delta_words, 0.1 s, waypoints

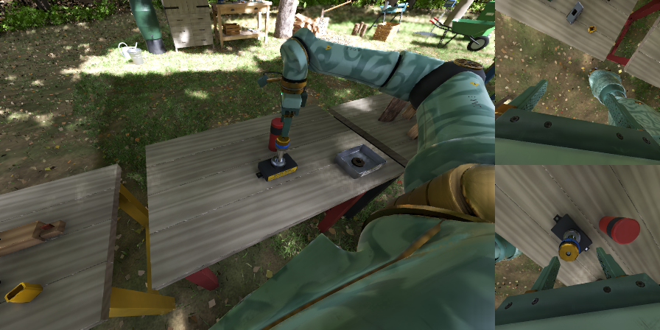R 123 328 462, 0 100 0, 11 0 99, 70. L -535 86 -151, 0 100 0, 83 0 56, 110. Base. Head -34 49. Camera 532, 0 75 66, 100 0 0

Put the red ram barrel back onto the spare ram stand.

R right 2 down 12 away 45 ccw 29 open 11 L away 1 tipaway 0 B500501500 E504500
